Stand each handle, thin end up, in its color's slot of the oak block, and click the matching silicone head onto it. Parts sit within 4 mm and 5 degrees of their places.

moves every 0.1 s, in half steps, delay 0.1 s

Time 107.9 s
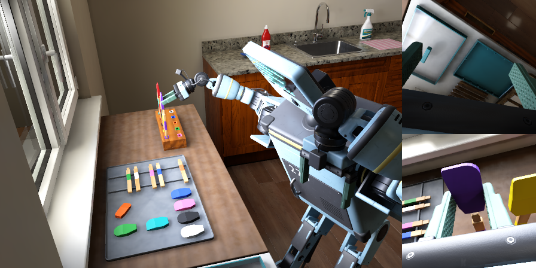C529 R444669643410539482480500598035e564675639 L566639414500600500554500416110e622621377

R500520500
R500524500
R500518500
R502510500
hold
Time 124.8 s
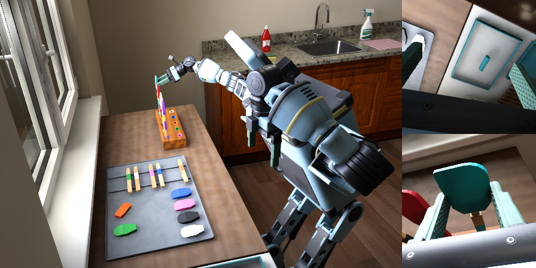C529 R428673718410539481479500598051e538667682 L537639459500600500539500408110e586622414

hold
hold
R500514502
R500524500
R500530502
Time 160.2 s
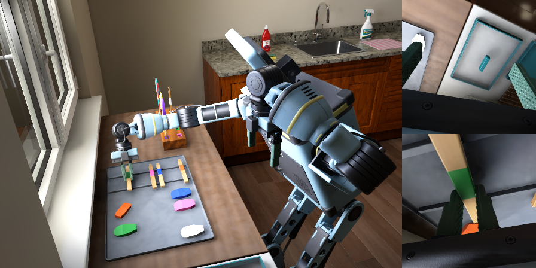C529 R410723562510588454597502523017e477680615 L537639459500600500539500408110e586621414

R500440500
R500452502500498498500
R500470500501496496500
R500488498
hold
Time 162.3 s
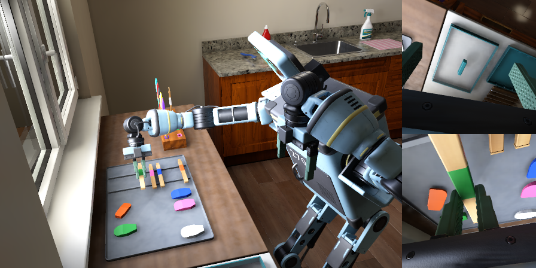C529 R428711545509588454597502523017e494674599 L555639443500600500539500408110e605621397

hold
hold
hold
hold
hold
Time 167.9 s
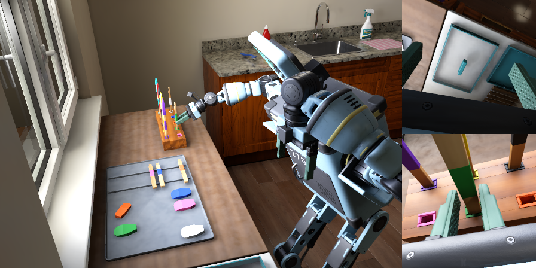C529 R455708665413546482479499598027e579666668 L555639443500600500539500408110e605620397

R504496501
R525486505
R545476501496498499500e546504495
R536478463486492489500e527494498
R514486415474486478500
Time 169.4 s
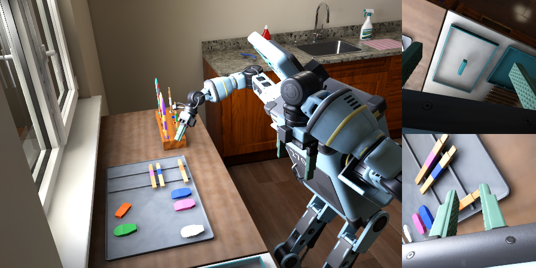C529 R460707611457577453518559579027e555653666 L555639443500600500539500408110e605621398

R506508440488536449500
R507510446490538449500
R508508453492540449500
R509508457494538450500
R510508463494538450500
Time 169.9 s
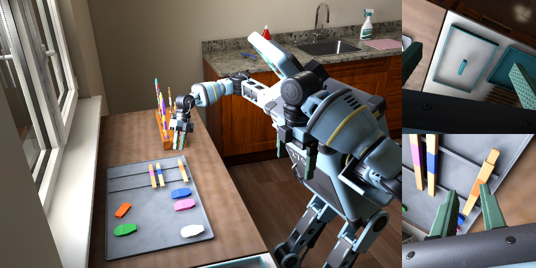C529 R462709595481587454569545557027e539659660 L555639443500600500539500408110e605621398

R510508470497540448500
R509508475499540449500
R509510477500536453500
R509524477500522471500e475508483
R507536477
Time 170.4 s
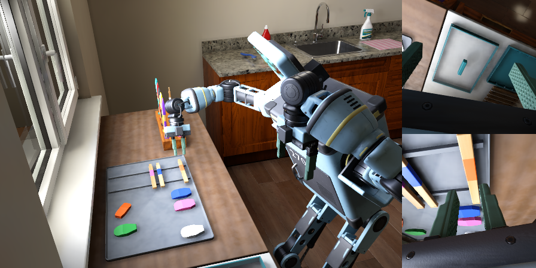C529 R465712587507588454596506526027e527665653 L555639443500600500539500408110e605621398

R505526487500500498500
R503512495
hold
hold
R502508492
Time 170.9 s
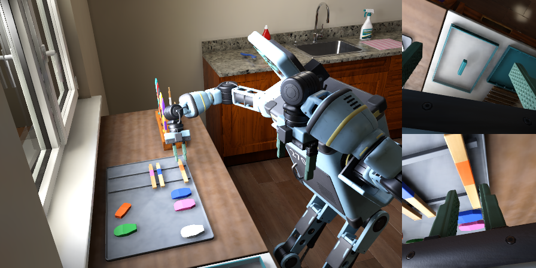C529 R466717583510588454597501523027e525666651 L555639443500600500539500408110e605620397

R502516482500500502500
R503520478
R504520482
R503524484
R503528484
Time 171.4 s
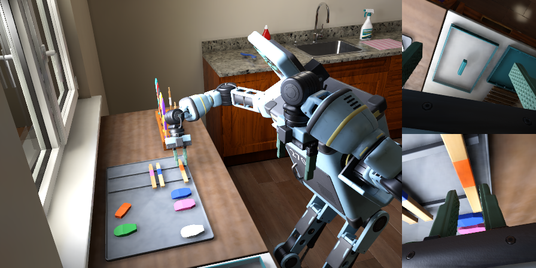C529 R467721579509588454597502523027e524667650 L555639443500600500539500408110e605620397

R503528484
R502522488
R502514492
R501510494
hold
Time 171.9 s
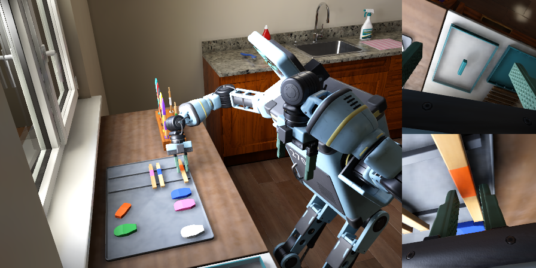C529 R467727576509588454597502523027e522669649 L555639443500600500539500408110e605620397

hold
hold
R500500500500500500473
hold
hold
hold
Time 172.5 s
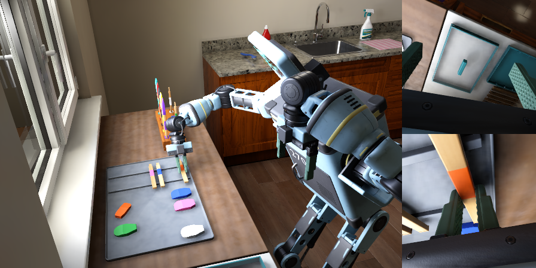C529 R467728575509588454597502523017e522670649 L555639443500600500539500408110e605620397

R500484502
R500456502
R499432522506494509500
R501422564517484524500
R502420597526474534500
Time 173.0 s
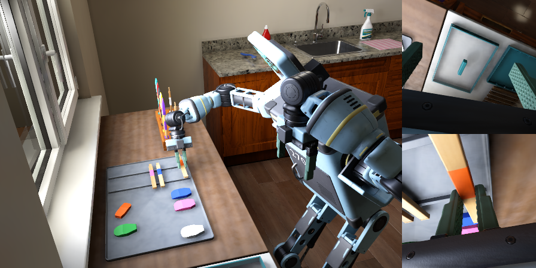C529 R467719577508589455597504525017e523667650 L555639443500600500539500408110e605620397

R506428609527470538500
R507434612529468539500
R509436614531464539500
R512440617533462540500e587474535
R514446619533462538500
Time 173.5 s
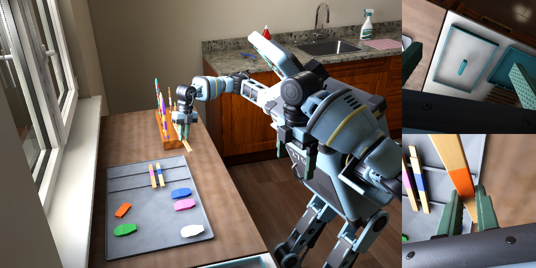C529 R469700606483596478580527554017e542657661 L555639443500600500539500408110e605620397

R516456618533460538500
R518466618535458538500
R519476616533456536500e614488512
R517484614533456536500e609502505
R510496608531458537500e598510498
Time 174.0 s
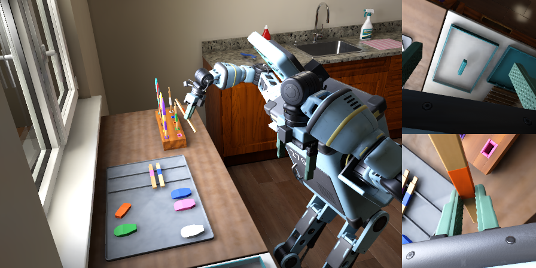C529 R473689639453588495542527587017e570651668 L555639443500600500539500408110e605621398

R501506602529458537500e583520495
R489512594523462536500e556532495
R476512585519466535500e529544498
R463508578517470534500e504552501
R450504573513474533500e475558503
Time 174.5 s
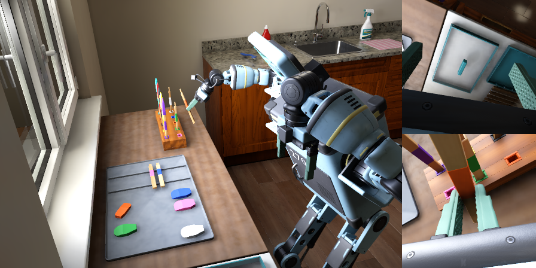C529 R471690665427568493501511599017e588658667 L555639443500600500539500408110e605621397

R436496570509476533500e450558504
R425488566506480532500e428556501
R433496547503486525500
R453522521
R473530502
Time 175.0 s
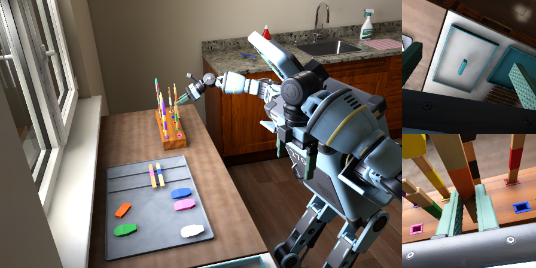C529 R455689683413546482480501598017e575673667 L555639443500600500539500408110e605621397

R491516496502500500500
hold
hold
hold
R500506500
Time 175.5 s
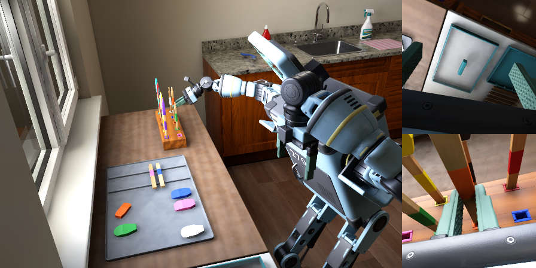C529 R451693684413545482480499598017e572674667 L555639443500600500539500408110e605621397

R500514500500498500500
R502518500
R500518500
R500520500
R500520500
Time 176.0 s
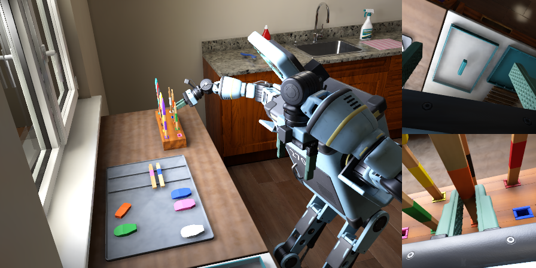C529 R451697684413545481479499598017e572675667 L555639443500600500539500408110e605621397

R502516500
hold
hold
hold
R500514498
R500530498
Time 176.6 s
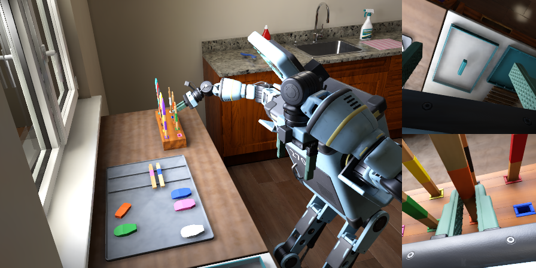C529 R451700684413545481479499598017e572676667 L555639443500600500539500408110e605621397

R500532500
R500528500
R500520498
R500514498
hold
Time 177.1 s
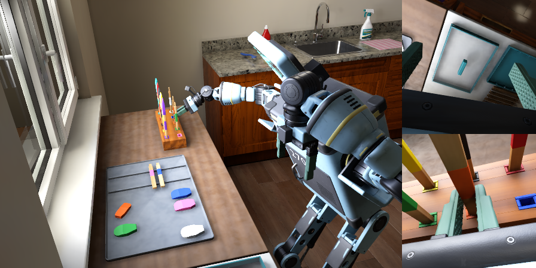C529 R451707684413545482479499598017e572678666 L555639443500600500539500408110e605621397

hold
R500504500
hold
R500504498500500498513
hold
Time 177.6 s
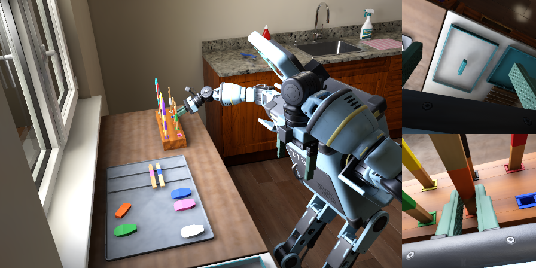C529 R451707684412545482479499598017e572678666 L555639443500600500539500408110e605621397

R500502500
hold
R504496501
R523486505e523506499
R545472509496500499500
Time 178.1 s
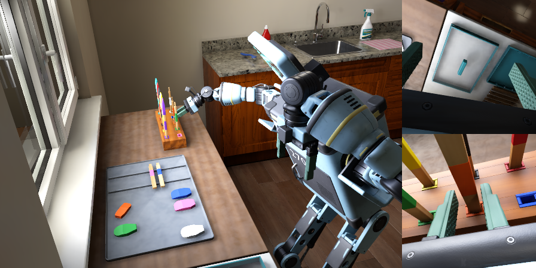C529 R452707684413546482479499598030e572678666 L555639443500600500539500408110e605621397

R554442507486498491500
R552416495476494479500
R541404470463492470500e496448509
R530404443454494464500e482452507 Le500500500
R520416416452496463500e481458504
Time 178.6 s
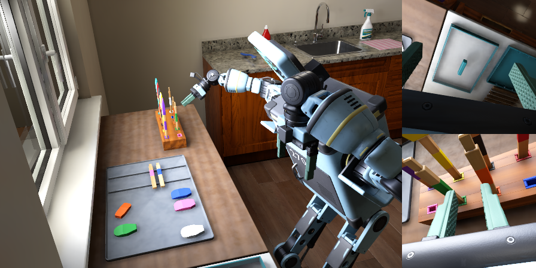C529 R465688681422554468477524594030e578671667 L555639443500600500539500408110e605621397

R514432397454498464500e483466503
R508448385458502465500
R503462380460504467500
R497478377462506467500
R493486378468510469500e482486500
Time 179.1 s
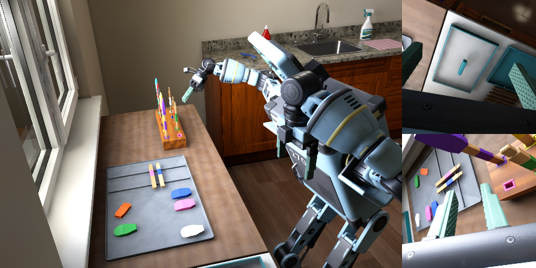C529 R468673652441559445493564577030e575661668 L555639443500600500539500408110e605621398

R489496379472512470500e478492499
R486504381472512470500e467490499
R482512380474514468500e460490498
R478518383478518469500
R473528386480518467500
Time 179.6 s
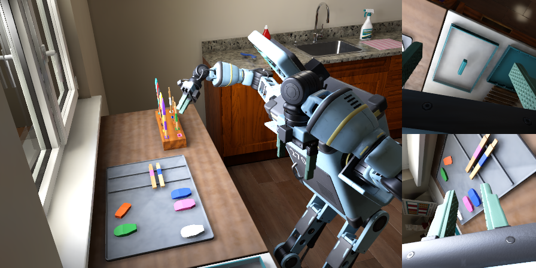C529 R465674619452560436523579557030e567658668 L555639443500600500539500408110e605620397

R470530391483520466500
R464540397488522461500
R459546402491522457500
R451556410495524454500
R447564419499526449500
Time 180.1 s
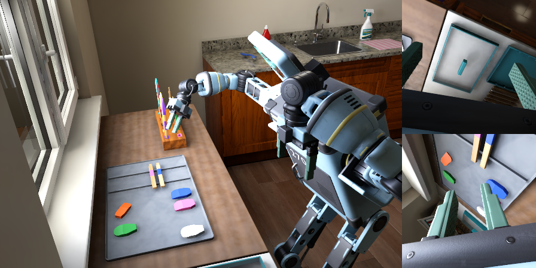C529 R456684590463568437560570539030e546657663 L555639443500600500539500408110e605620397

R444568437503526446500
R442570453508524444500
R442568474511518447500e397520415
R445564490513514450500
R451554502513512456500
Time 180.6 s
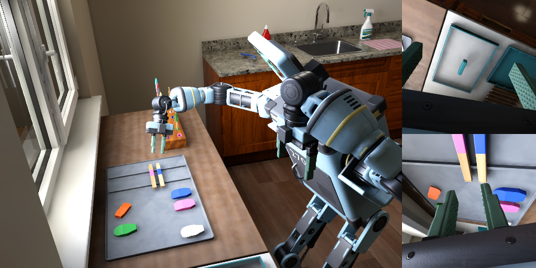C529 R440703577490584447592528527030e516664644 L555639443500600500539500408110e605621398

R460550508513508460500
R473546504510506473500
R489546492505502487500
R501534488
R503516495
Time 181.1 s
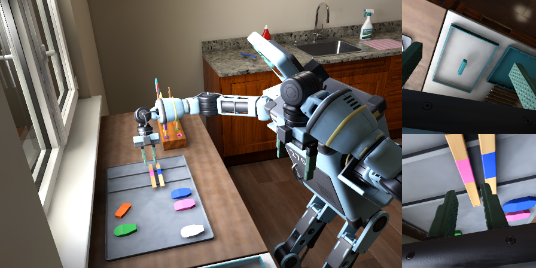C529 R433716576511588453597500523030e501668624 L555639443500600500539500408110e605621398

hold
hold
hold
R500508490500500502495
R502514480
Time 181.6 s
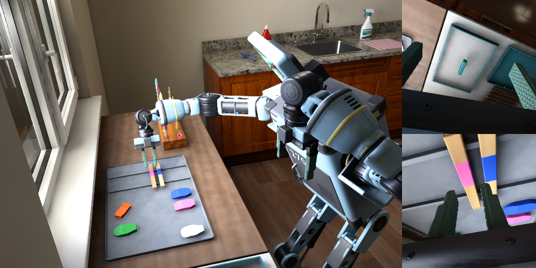C529 R433717575510588453597501523030e501669624 L555639443500600500539500408110e605621398

R503518478
R502518482
R502524482
R503528484
R505528487
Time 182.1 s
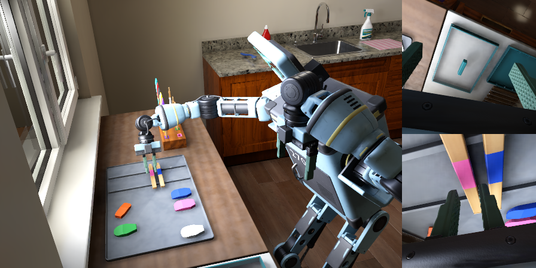C529 R434723570509588453597502523025e501671623 L555639443500600500539500408110e605621398

R502522488
R502514492
R501510496
R500506498
hold
